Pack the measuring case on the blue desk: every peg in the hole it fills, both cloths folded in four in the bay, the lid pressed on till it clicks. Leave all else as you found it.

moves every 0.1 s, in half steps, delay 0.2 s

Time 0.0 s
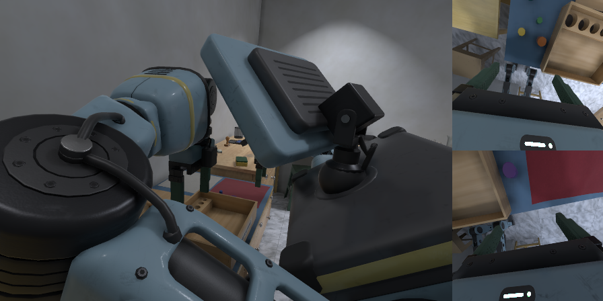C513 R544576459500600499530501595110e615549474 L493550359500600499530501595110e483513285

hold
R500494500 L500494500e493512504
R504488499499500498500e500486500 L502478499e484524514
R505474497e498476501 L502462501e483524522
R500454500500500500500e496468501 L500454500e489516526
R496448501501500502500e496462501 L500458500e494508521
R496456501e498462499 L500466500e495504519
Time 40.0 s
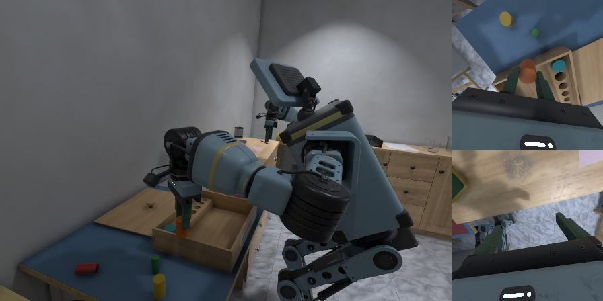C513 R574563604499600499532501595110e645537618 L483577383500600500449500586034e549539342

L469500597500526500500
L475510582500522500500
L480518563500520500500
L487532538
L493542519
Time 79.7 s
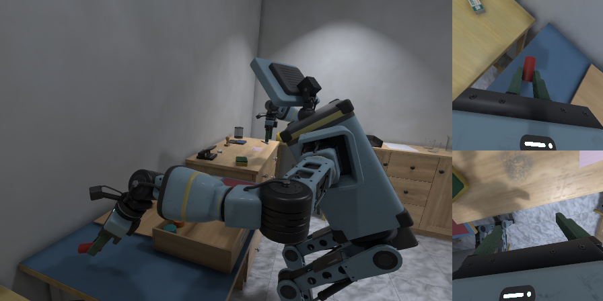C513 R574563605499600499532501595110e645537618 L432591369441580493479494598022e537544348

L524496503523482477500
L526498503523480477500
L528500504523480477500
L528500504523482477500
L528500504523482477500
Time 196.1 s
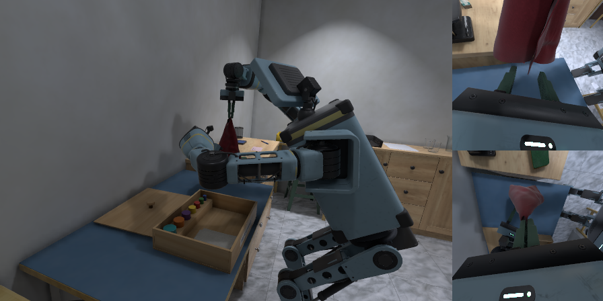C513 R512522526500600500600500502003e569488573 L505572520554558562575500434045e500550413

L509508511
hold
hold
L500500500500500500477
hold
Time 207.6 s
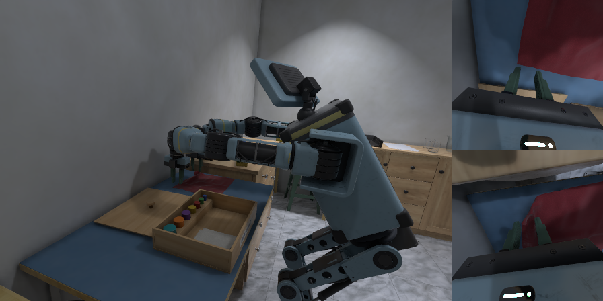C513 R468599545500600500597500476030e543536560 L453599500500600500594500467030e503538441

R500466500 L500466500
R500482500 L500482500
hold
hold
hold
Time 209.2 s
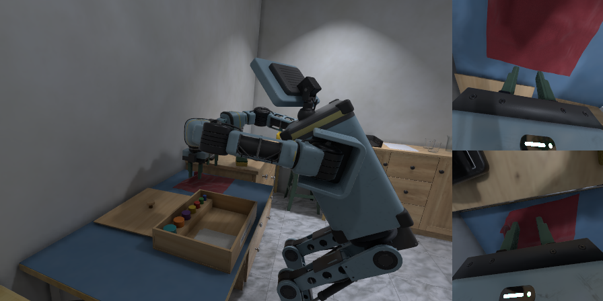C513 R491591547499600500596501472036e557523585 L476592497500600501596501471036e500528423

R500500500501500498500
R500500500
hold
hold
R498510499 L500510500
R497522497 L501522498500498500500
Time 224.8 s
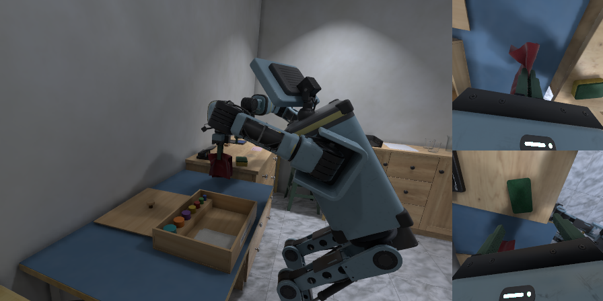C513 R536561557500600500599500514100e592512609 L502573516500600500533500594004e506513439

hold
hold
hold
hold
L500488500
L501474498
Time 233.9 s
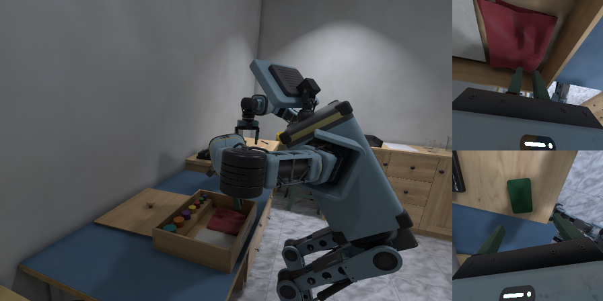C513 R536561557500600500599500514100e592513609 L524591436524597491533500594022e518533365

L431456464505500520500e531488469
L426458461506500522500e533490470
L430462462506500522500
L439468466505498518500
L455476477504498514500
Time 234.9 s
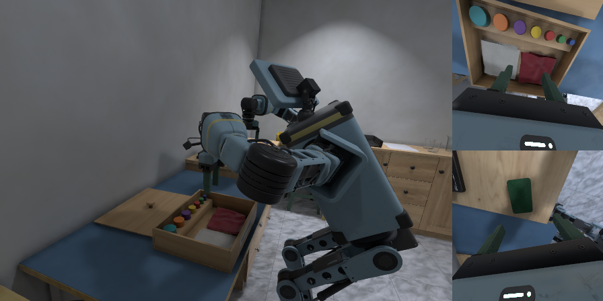C513 R536561557500600500599500514100e592513609 L498571424500600500533500594060e529529355

hold
L490502506
L474506509
L452510516
L433516523
L417518529e457492544
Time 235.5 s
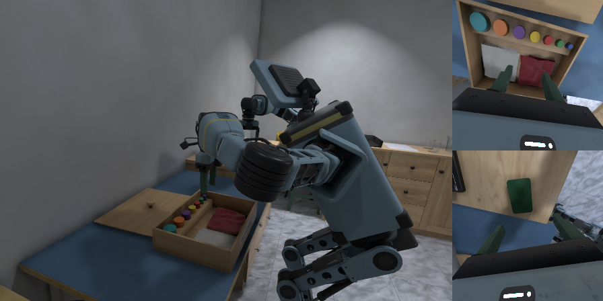C513 R536561557500600500599500514100e592513609 L495572426500600500533500594060e527529356

L408520530e454488552
L404520531
L403522533
L403522533
L406522532
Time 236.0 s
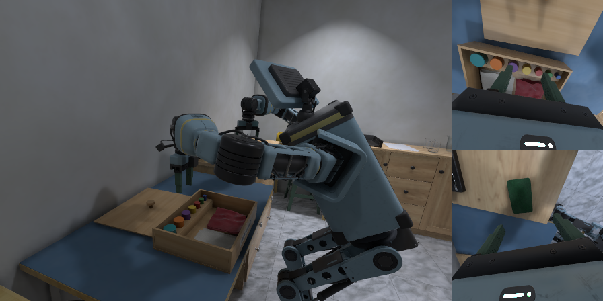C513 R536561557500600500599500514100e592513609 L472577434501600500533500594060e516527369

L406528532e461506574
L408534530e462508577
L418538527499500504500
L431538524
L452532516
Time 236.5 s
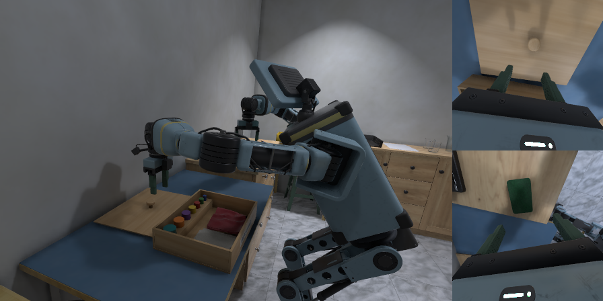C513 R536561557500600500599500514100e592513609 L446586444501600500533500594060e503531393

L470520510
L486508504
L496502501
hold
L500500500
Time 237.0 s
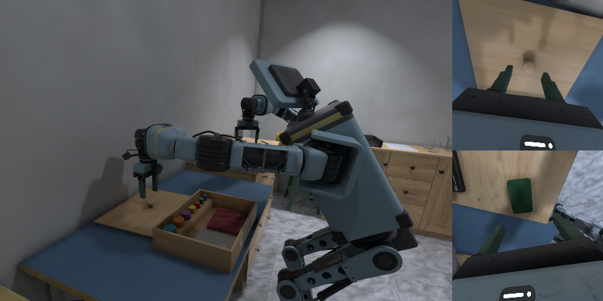C513 R536561557500600500599500514100e592513609 L438591447500600500533500594060e501534402

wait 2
L502510501
L501522502
L501536502
L503546503
L504546501
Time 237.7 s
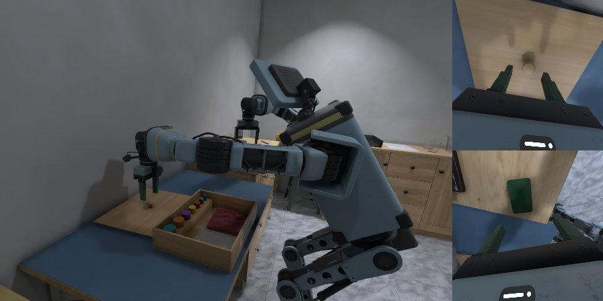C513 R536561557500600500599500514100e592513609 L439594447500600500533500594060e501535402

L502538501
L500530500e499508502
L500524500
L500512500
hold
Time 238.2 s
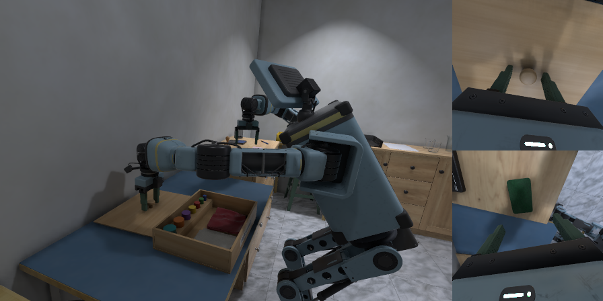C513 R536561557500600500599500514100e592513609 L439605448500600500533500594060e500540402

hold
L500500500500500500460
L500500500500500500460
L500500500500500500460
L500500500500500500460
L500500500500500500468
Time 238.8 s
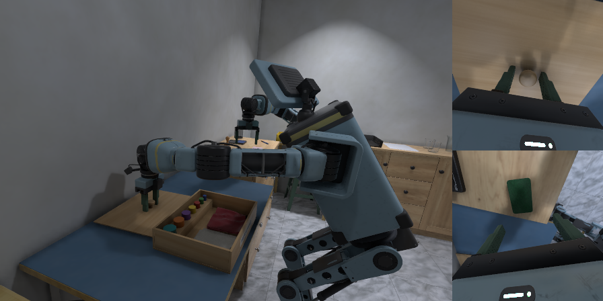C513 R536561557500600500599500514100e592513609 L439605448500600500533500594043e500540402

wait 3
L500494500
L500480500
L500454500
L500426500
L500410500
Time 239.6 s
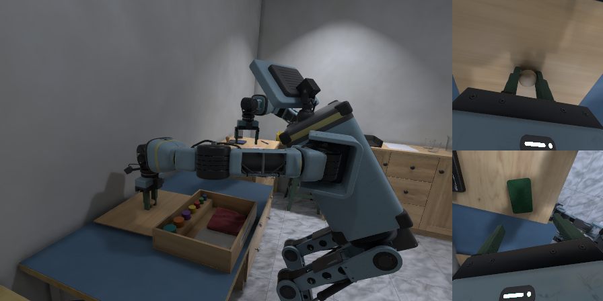C513 R536561557500600500599500514100e592513609 L439603448500600500533500594031e501538401

L502410501e504456501
L516430494e506460485
L535456485
L557480474501502498500
L578492466
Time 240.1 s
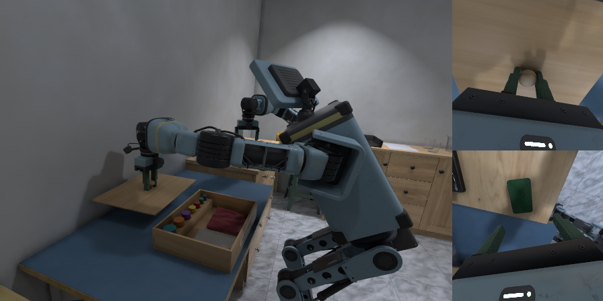C513 R536561558500600500599500514100e592513609 L440583447500600500533500594031e502530400

L590498461501502498500
L592498459500504500500e545496413
L594500460
L594500460501502498500
L594500460501502498500
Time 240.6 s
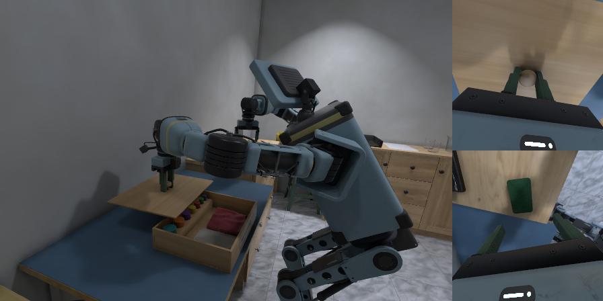C513 R536561557500600500599500514100e592513609 L463581436499600500535501594031e512528374

L594500460501502498500
L594500460501504498500
L592498459e559512444
L583502463e558510450
L569508469501502498500
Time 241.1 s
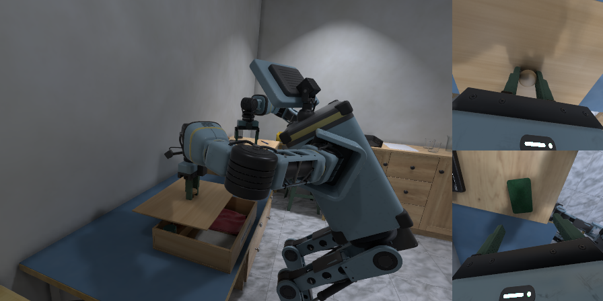C513 R536561557500600500599500514100e592513609 L487581425499600500537500593031e527532356

L547514480
L524520490
L507516498
L502508501
hold
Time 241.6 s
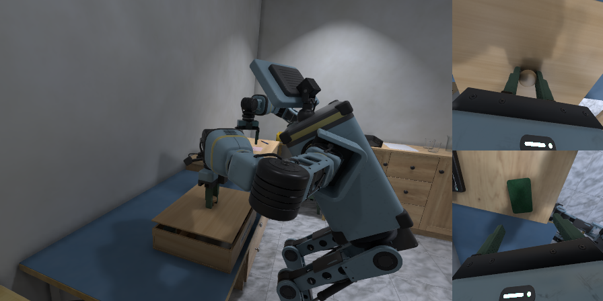C513 R536561557500600500599500514100e592513609 L500584419500600500538500592031e535535350

hold
hold
hold
L500502500
L499506502
L499508502
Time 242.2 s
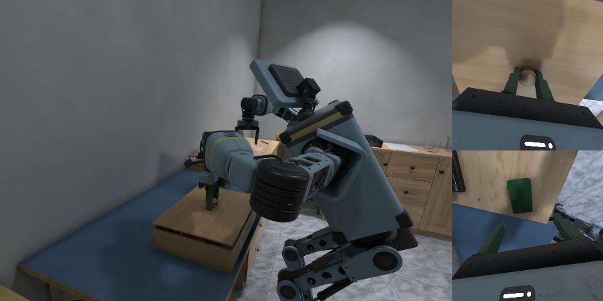C513 R536561557500600500599500514100e592513609 L500585419500600500538500592031e535535350

L500508500
L500508500
L500508500
L500506500
L500508500
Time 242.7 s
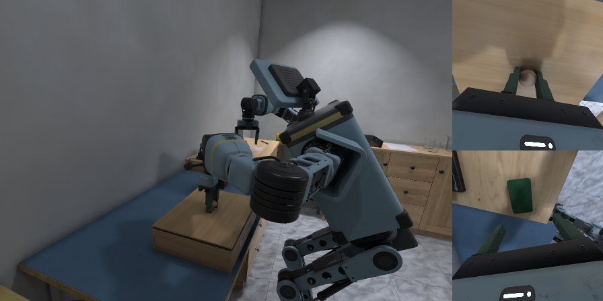C513 R536561557500600500599500514100e592513609 L500588419500600500538500592031e534536350

hold
hold
hold
hold
L500504500
L500508500
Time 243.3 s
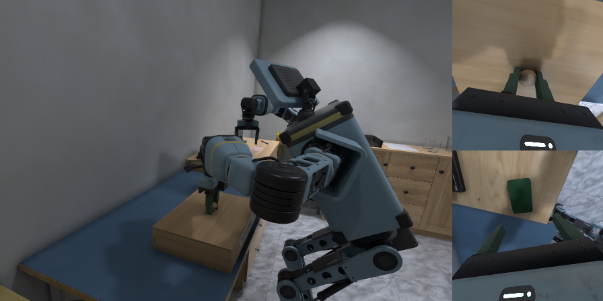C513 R536561557500600500599500514100e592513609 L500589419500600500538500592031e534536350

L501512498500500500500
L501518498
L501522498
L499524498
L499526498
L499528498
hold
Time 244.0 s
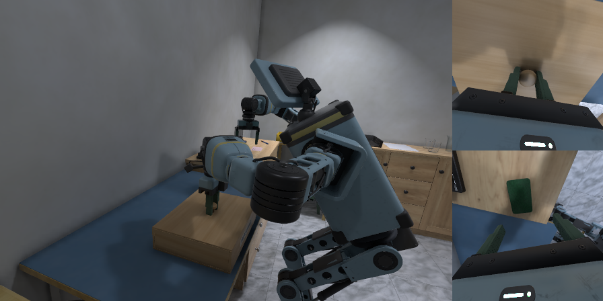C513 R536561558500600500599500514100e592513609 L500589419499600500538500592031e534536350

hold
L501522498
L501518498
L501512498
L499506498
L499500498
L499496498
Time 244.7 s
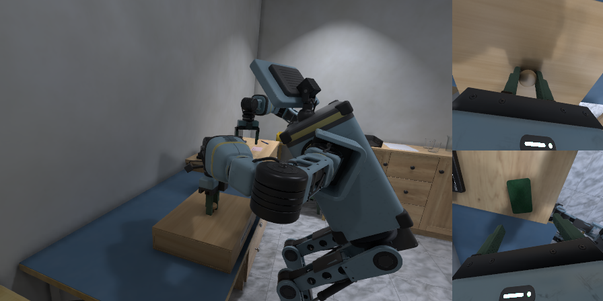C513 R536561558500600500599500514100e592513609 L500589419499600500538500592031e534536350

hold
L500494500
hold
hold
L500498500
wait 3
L500500500500500500519
hold
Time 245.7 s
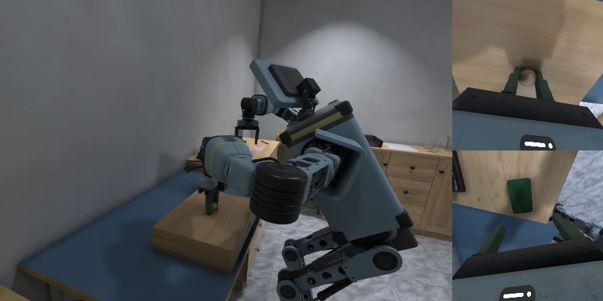C513 R536561557500600500599500514100e592513609 L500589419500600500539500592031e534536350

hold
hold
L500496500
L500486500
L502470501
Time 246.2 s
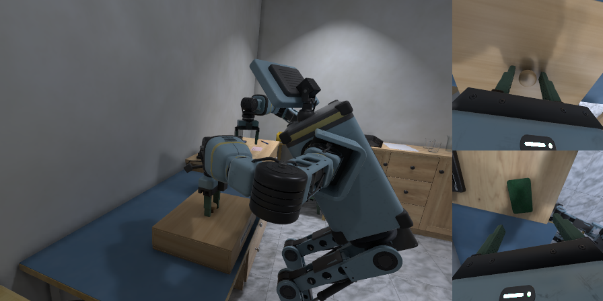C513 R536561557500600500599500514100e592513609 L500589419500600500539500592050e534536350

L502450501
L504430499500500500540
L511416497500500500540
L516414496500500500540
L518422495501500498540
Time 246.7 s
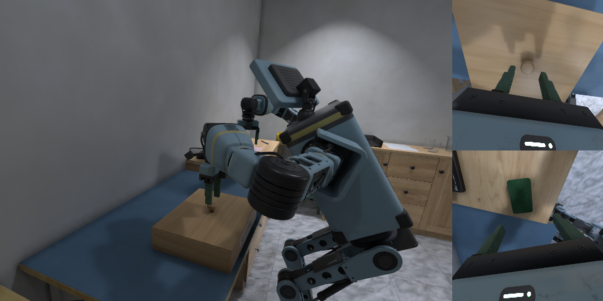C513 R536561557500600500599500514100e592513609 L501574418500600500539500592050e534533350

L516436494501500498540
L511456497500500500540
L507476498500500500528
hold
hold
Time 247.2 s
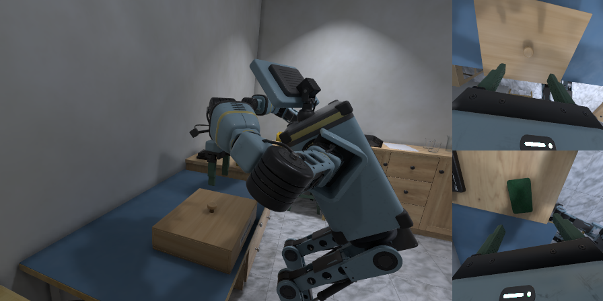C513 R536561557500600500599500514100e592513609 L505559417499600500539500592094e534530350

L500500500
hold
hold
hold
hold
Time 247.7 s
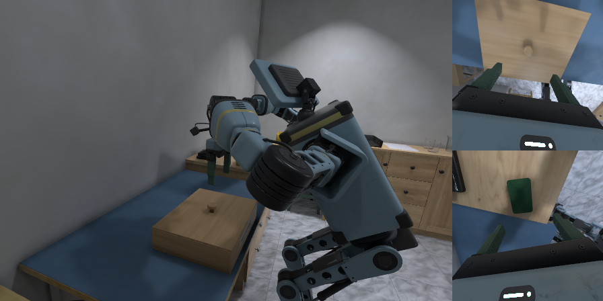C513 R536561557500600500599500514100e592513609 L505559417500600500538500592100e534530351

hold
hold
hold
hold
hold
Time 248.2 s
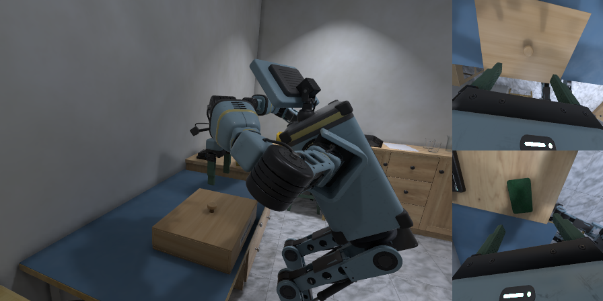C513 R536561557500600500599500514100e592513609 L505559417500600500538500592100e534530351

done
